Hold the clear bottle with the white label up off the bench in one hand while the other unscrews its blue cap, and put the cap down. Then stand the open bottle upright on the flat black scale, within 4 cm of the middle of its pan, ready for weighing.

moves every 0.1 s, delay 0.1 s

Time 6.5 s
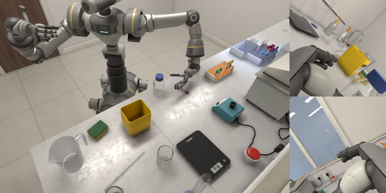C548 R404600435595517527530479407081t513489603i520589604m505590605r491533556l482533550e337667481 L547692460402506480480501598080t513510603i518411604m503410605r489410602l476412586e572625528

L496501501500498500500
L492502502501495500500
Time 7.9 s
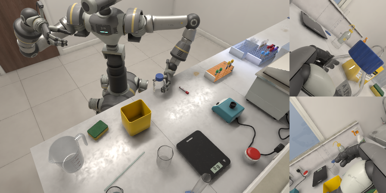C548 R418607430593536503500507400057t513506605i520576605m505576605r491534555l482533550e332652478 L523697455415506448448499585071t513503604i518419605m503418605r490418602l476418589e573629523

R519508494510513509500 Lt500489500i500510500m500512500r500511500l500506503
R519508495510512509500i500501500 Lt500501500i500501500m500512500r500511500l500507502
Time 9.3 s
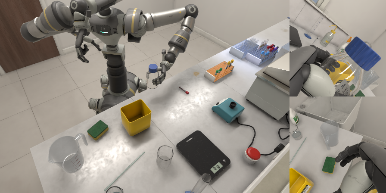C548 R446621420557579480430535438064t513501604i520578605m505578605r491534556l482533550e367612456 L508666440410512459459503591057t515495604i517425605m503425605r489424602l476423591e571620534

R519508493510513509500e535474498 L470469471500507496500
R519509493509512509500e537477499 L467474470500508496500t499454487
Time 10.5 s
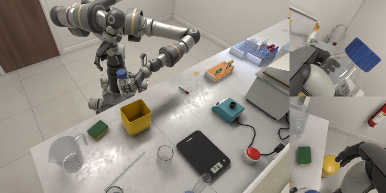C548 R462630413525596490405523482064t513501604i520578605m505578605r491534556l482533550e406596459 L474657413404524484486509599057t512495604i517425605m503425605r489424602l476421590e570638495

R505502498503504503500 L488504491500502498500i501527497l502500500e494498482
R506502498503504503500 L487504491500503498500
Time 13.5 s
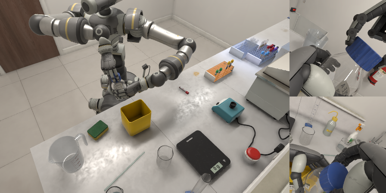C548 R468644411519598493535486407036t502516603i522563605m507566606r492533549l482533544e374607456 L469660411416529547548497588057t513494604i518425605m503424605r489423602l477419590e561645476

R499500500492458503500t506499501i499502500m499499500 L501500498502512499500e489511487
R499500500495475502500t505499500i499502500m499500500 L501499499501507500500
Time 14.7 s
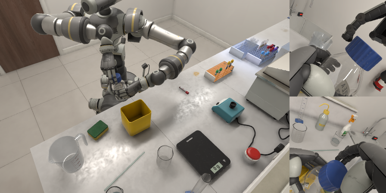C548 R468644411519598493481497402067t512501604i520579605m505580605r492533554l482533547e386602456 L469660410408529527529501596057t513494604i518425605m503424605r489423602l477419590e564645482

R500500500510552496500r500500501l500500501 L500501501497483501500
R500500500508539497500l501500501 L500499500497487501500
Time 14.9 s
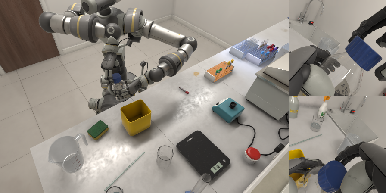C548 R468644411519598493444505418065t512500604i520577605m505578605r492534555l482533548e396601456 L469660410405528514516504599057t513494604i518425605m503424605r489423602l477419590e566644485

R500500500505525498500l501500502 L500499500498491501500
R499500500503518499500 L499500500499494500500
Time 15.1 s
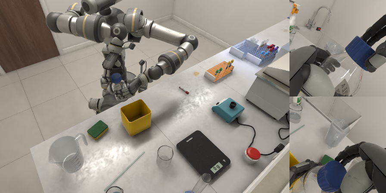C548 R468644411519598493428509431065t512500604i520577605m505578605r492533555l482533548e401601456 L469660410404528507509505599057t513494604i518425605m503424605r489423602l477419590e567642486

R500500500503517499500 L500500500499494500500
R500500500503517499500l500500501 L500499501499494501500
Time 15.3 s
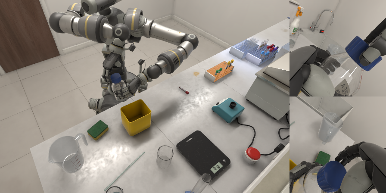C548 R468644411519598493420511441065t512500604i520577605m505578605r492533555l482533549e404602456 L469660410404528502504506600057t513494604i518425605m503424605r489423602l477419590e567640486

R500500501503516499500t500502500i500498500 L500499501499495501500
R500500500505522498500t500506500i500495500m500496500 L500499501498494500500
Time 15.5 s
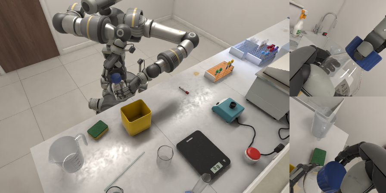C548 R468644411519598492413513452064t512501604i520577605m505578605r492533555l482533550e407602456 L469660410404527498500507600057t513494604i518425605m503424605r489423602l477419590e567638486

R500500499507533497500t500509500i500491500m500492500 L501499500498491500500
R500500500506529498500t500511500i500489500m500490500 L501500500498492500500
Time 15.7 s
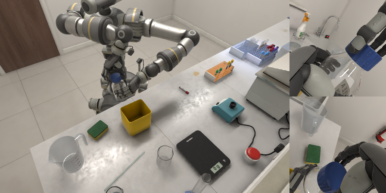C548 R468644411520598493405517476056t512505604i520573605m505574605r492533555l482533550e413604457 L469660410404526491493509599057t513494604i518425605m503424605r489423602l477419590e567634486

R500500501502514499500t500512500i500489500m500489500 L501501500499496500500
Rt500512500i500489500m500489500
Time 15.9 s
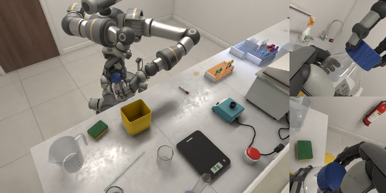C548 R468644411519598493402518488044t512510604i520566605m505568605r492533555l482533550e415605457 L469660410404526488490510599057t513495604i518425605m503424605r489423602l477419590e567633486

Rt500499500i500494500m500488500
R500500499499493501500t501500500i499500500m500496500 L500499500501502500500
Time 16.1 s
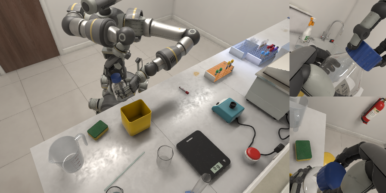C548 R468644411519598492402519488041t512510605i521564605m505563606r492533555l482533550e415605457 L469660410404526488490510599057t513494604i518425605m503424605r489423602l477419590e567633486

R501501499497481502500t501518497i498493499m500495498r500500499l500500499 L500499500501506500500
R500500500496477502500t502538489i498486496m500490495r500500498l500500498 L499499500501508499500
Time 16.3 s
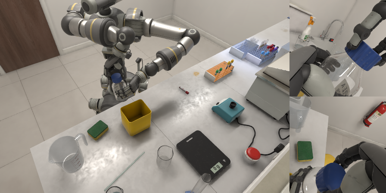C548 R468644411519598493405517475041t514510604i520564605m505562605r492533555l482533550e413604457 L469660410404526492494509599057t513494604i518425605m503424605r489423602l476419590e567634486

R500500501496480501500t504547481i498478493m500482492r500500497 L498500500501507499500
R500500500496484501500t503538487i498480495m500484494l501500498 L500500500501505499500
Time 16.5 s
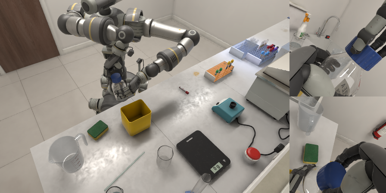C548 R468644411519598493410515460038t513513604i520565605m505563605r492533554l482533548e409603456 L469660410404527497499508600057t513494604i518425605m503424605r489423602l476419590e567637486

R501500500497486501500t503539486i498477494m499481493r500500498l501500498 L500500500501505499500
R500499500497486501500t503539485m499480493r500500498 L500499500501505500500e500518502
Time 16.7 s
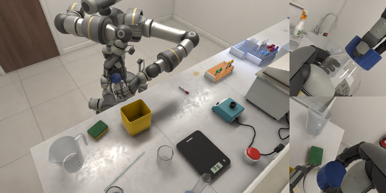C548 R468644411519598493414513450038t513513604i520565605m505563605r492533552l483533547e407602456 L469660410404528501503507600057t513495604i518425605m503425605r489423602l476420590e567639486

R500500500497486501500t503540485i498476494r500500498l500500498 L501500500501505500500
R500500500498486501500t504541484r500500498l500500498 L501500499501504499500
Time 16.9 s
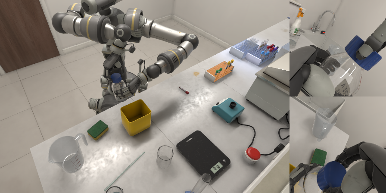C548 R468644411519598492420511441038t513513604i520565605m505563605r492533551l483533546e404602456 L469661410404528505507505600057t513495604i518425605m503424605r489423602l476420590e567643487

R500499500497483501500t504542483i497476493m500480492r500500498 L501498499501505499500e498510499
R500499501494469502500t504543482m500479492r500500498l500500498 L500499500502511499500
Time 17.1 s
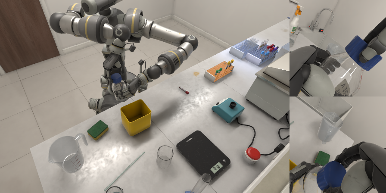C548 R468644411519598493428509431038t513513604i521564605m505563605r492533550l482533545e401601456 L469660410404528509510505599057t513495604i518425605m503425605r489423602l476420590e567645486

R500500501491454503500t504544481i497475492l500501498 L500500499503516499500
R499500500490448504500r500501498 L500499498503518499500
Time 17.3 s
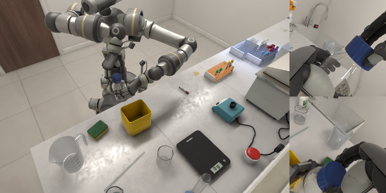C548 R468644411519598493456502410038t513514604i520565605m505563605r492533549l482533544e392601455 L469660410406528520522502598057t512495604i518425605m504425605r490423602l477419590e565649485

R500500500490447504500 L500499499503518499500
R501499501490446504500 L500499499504518498500t504455487m500515497r501507500l498502501
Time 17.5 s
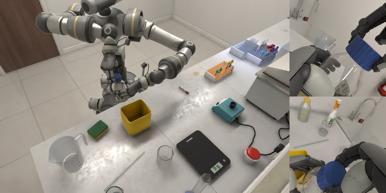C548 R468644411519598493495494400038t512514604i521564605m505563605r492534548l482534543e383603455 L469661411410528534535500594057t512495604i518425605m504425605r489423602l477419589e563652481

R500499501490447504500t503534489i498481495m499483494l500501500 L500499499504518498500e486506478
R500500501490451503500t502512498i499493499m500494498l500501500 L500499498503516499500
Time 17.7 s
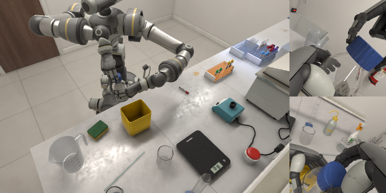C548 R468644411518598493535487407038t511514604i521564605m505564605r492534548l482534543e374608455 L470661411416528547548497588057t512495604i518425605m504425605r490423602l476419589e560654477

R500500501491458502500t501500500i500501500m500499500l500499500 L500499498503512499500
R500499501495476501500t501499500m501500500l500499500 L500498499502506499500
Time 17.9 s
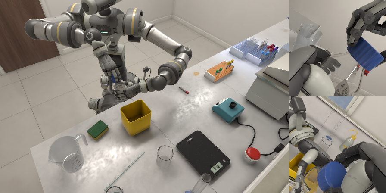C548 R468644411519598492563482425040t511513604i521566606m505565605r492534548l482535543e369612455 L470661411421528555556495583057t512495604i518425605m503425605r490423602l476419589e557655473

R500499500499492500500t501499500m501500500
Rt500499500i499500500
